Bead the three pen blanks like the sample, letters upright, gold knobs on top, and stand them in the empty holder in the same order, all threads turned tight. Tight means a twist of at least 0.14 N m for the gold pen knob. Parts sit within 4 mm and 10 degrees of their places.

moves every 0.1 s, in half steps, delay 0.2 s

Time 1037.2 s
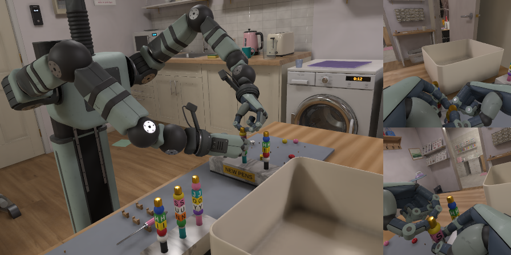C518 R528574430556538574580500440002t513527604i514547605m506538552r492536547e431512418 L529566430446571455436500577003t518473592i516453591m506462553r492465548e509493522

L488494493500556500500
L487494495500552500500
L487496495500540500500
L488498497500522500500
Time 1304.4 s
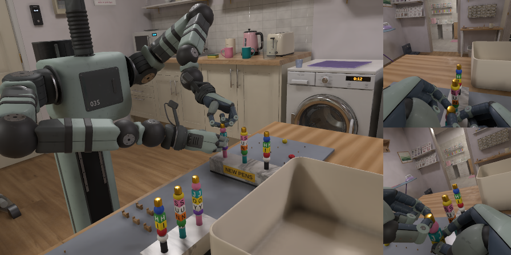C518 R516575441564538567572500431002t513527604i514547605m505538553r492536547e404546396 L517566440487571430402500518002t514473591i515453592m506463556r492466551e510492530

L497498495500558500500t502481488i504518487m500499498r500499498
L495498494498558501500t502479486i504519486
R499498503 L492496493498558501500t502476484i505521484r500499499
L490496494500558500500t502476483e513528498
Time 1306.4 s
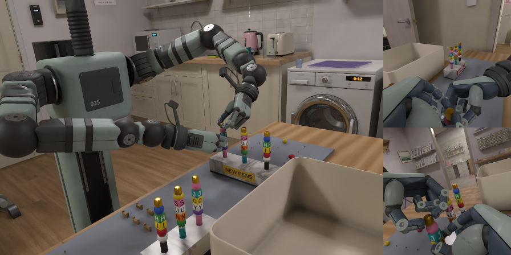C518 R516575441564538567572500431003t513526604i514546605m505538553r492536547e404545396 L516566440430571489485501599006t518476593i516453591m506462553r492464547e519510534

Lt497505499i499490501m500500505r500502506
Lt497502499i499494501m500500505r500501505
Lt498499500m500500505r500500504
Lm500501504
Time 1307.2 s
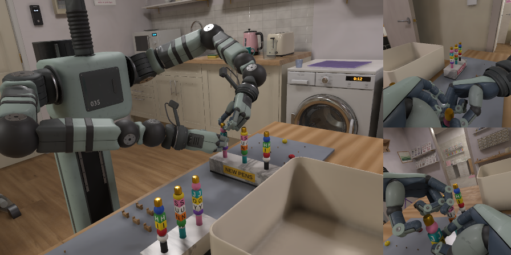C518 R516575441564538567572500431003t513526604i514546605m505538553r492536547e404545396 L516566440430571489484500599017t514481591i514440592m506464562r492466555e519510534

L496492506500424500500
L495494507500408500500
L495498507502404499500
L495502504502410499500
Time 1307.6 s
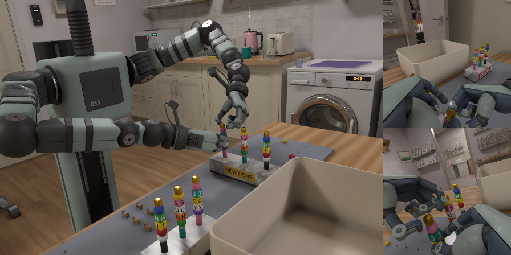C518 R516575441564538567572500431003t513526604i514546605m505538553r492536547e404545396 L516565440441570461445500584016t514481591i514440592m506464562r492466555e519507544

L496502502502414499500t500498500i500502500e484464443
L496504502501424497500t500498499i500503499
L495504503501438497500t501491497i502509497m500500499r500500498
L496500500499462498500t500498500i500501500m499500500r500500501
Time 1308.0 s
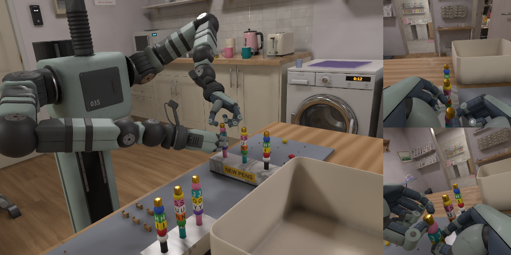C518 R516575441564538567572500431003t512526604i514546605m505538553r492536547e404546396 L517565441476570433406499533015t514480591i514441592m506464562r492466555e516500543

Lt501494498i501506498m500500499r500500499
Lt500503501i499497501m500500501r500500501
hold
hold
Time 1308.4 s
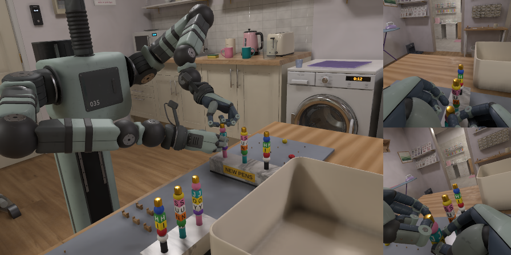C518 R516575441564538567572500431002t513527604i514546605m505538553r492536547e404546396 L517566441492570429401500511007t515475589i515447590m505464561r492466555e510493529

L497498499t500500501i500501501
Lt500496501i500504501
hold
Lt500496500i500505500
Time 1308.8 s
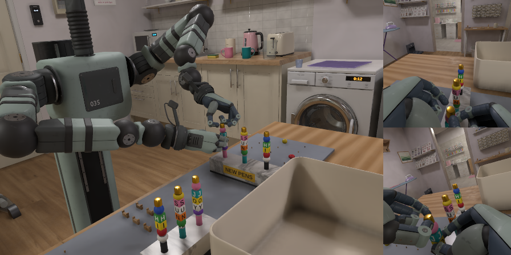C518 R516575441564538567572500431002t512527604i514546605m505538553r492536547e404546396 L517566441492570429401499511011t514477591i514444591m506464562r492466555e510493529

Lt500502500i501505500
Li501505500
Li501505500
Li500505500
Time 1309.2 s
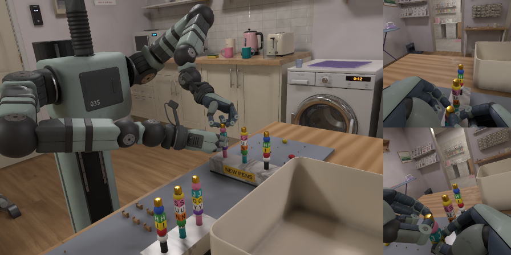C518 R516575441564538567572500431002t513527604i514546605m505538553r492536547e404546396 L517566441492570429401499511006t514475591i515450592m506464562r492466555e510493529

Lt500499499i500501499
Lt501490495i502508494m500500499r500500499
Lt502481490i504515488m500500497r500500497
Lt503476487i504520484
Lt503478488m500500497
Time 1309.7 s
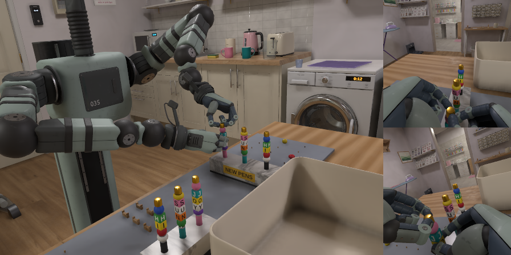C518 R516575441564538567572500431002t512527604i514546605m505538553r492536547e404546396 L517566441492570430401499511003t515475590i517454591m506464562r492466555e510493529

Lt504477486i505522483m500500497r500500498
Li505522482r500500498
Lm500500497r500500498
L496500502502502499500
Rt507538478 L498500501500514500500m500500497r500500498
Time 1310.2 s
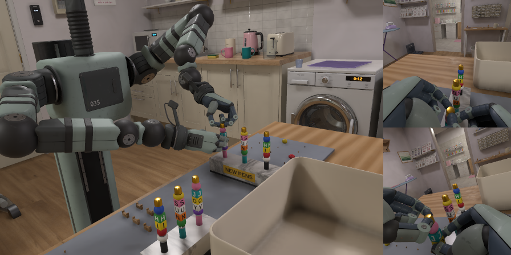C518 R516575441564538567572500431002t512527604i514546605m505538553r492536547e404546396 L517566441492570429401500511002t514473591i516454592m506464558r492466551e510493529

L497502499500530500500
L499502498500544500500
R499498503 L498500496501552502500m500499498r500499498
L496500497499558503500
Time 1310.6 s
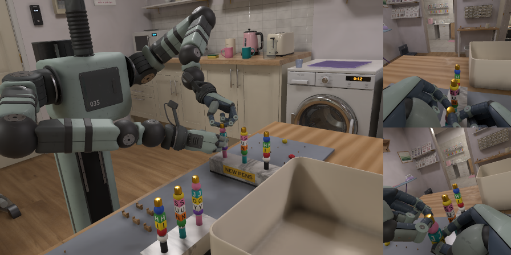C518 R516575441564538567572500431002t513527604i514546605m505538553r492536547e404546396 L517566440485571431402500521002t515473591i516453592m506464555r492466549e513495535

R499498503 L496498495498558501500
L493498495498558501500
L490498494500558500500t501477484i505521483r500499499
L491498495500560500500
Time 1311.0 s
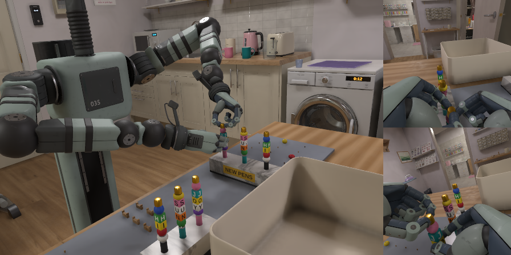C518 R516575441564538566572500430003t513526604i514546605m505538553r492536547e404546396 L517566440460571442418500557003t517474591i516454592m506463553r492465548e517504547

R502498504 L489498496498560501500
L489496496498560501500
L488496494501558502500
L487496495501550502500
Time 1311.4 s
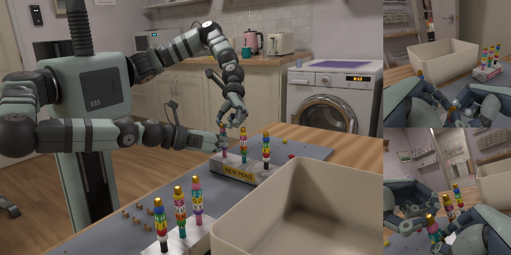C518 R516575441564538566572500430003t513526604i514546605m505538553r492536547e404546396 L517566440440571462447501585003t519474592i516454591m506463553r492464547e519507545

L490498498500540500500
R501498502 L491498500500524500500
Lt499482488i504516489
Rt506540476i508467476 Lt498493497i501506497
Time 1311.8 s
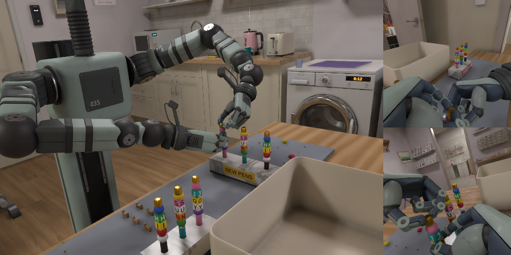C518 R516575441564538567572500431003t514525604i514545605m505538553r492536547e404546396 L516566440431571485480501598002t520473591i516455591m506463553r492464547e520510536

L494500501t500501500i500500501
Li500499500
Lt500501500i500499500
R498498501 L496500500t500501500i500499500
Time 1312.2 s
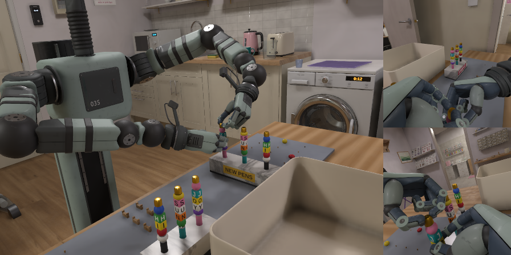C518 R516575441564538567572500431003t514525604i514545605m505538553r492536547e404546396 L516566441430571488484501599003t520474592i516455591m506463553r492464547e520510535

Lt500503500i500497500
Lt498505500i499492500m500501503r500501502
Lt496507499i499489500m500501506r500502505
Lt495506500i498490500m500501507r500502506
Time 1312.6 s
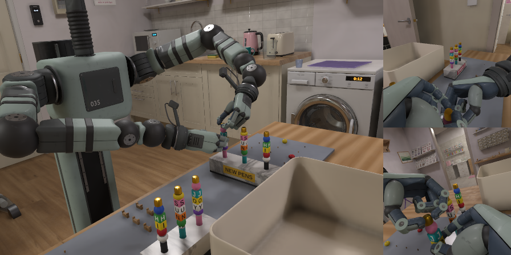C518 R517575441564538567572500431003t514526604i514545605m505538553r492536547e404546396 L516566441430571488484501599005t520476592i516453591m506463553r492464547e520510535

Lt496502499r500501505
Lm500500504r500500504
Lr500500503
L498498501500502500500t499500500
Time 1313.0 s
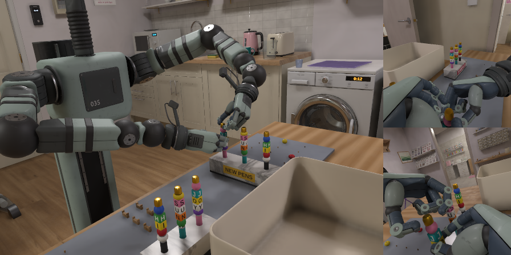C518 R516575441564538567572500431003t514526604i514545605m505538553r492536547e404546396 L516566441430571488484500599017t516482591i514442591m506464559r492466552e520510535

L501498502500498500500t499500500m500499501
L501496502500474500500
R496498500 L500494504502448499500
L497492508502424499500e495486569
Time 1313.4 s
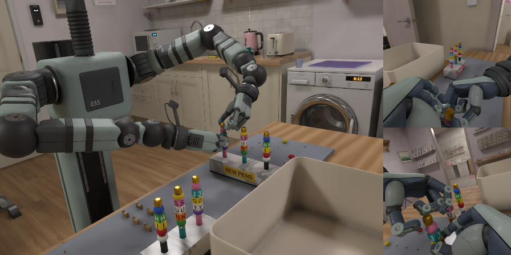C518 R516575441564538567572500431003t514526604i514545605m505538553r492536547e404546396 L516566441430571488484500599016t514481590i514441591m506464562r492466555e520510535

L495494507500408500500
R498498501 L495498507499406498500
L495500504501410497500
L495502503502414499500t500498500i500501500e483458442
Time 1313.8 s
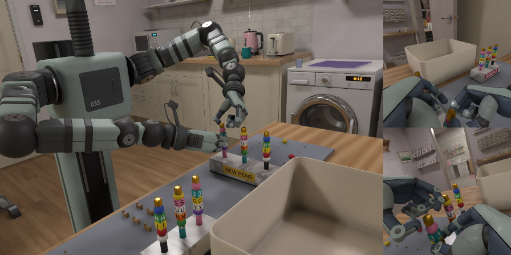C518 R516575441564538567572500431003t513526604i514546605m505538553r492536547e404546396 L516565441444570456437499578017t514481590i514441591m506463562r492466555e518507548

L495504503502424499500i500502500
L496504502501438497500t501490497i502509497m500500498r500500499
L497500499500462496500t500498500i500502500m499500500r500500501
Lt501494498i501506498m500500499r500500499
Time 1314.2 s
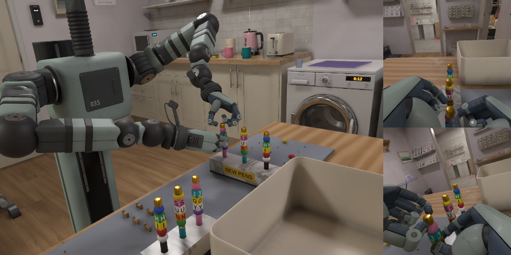C518 R516575441564538567572500431003t513526604i514546605m505538553r492536547e404546396 L517566441480571432404499527015t514480590i514442591m506463562r492466555e515498539

L500498500500496500500t500503501i499497502m500500501r500500501
hold
hold
hold
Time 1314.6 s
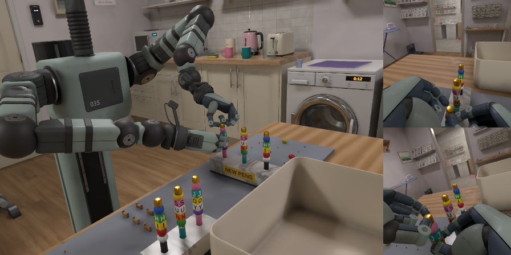C518 R516575441564538567572500431003t513526604i514546605m505538553r492536547e404546396 L517566441492570429401500511007t515475589i515447590m505463561r492466555e510493529

hold
hold
L496500502t500499500i500502500
Lt500496500i501505500
L496500502
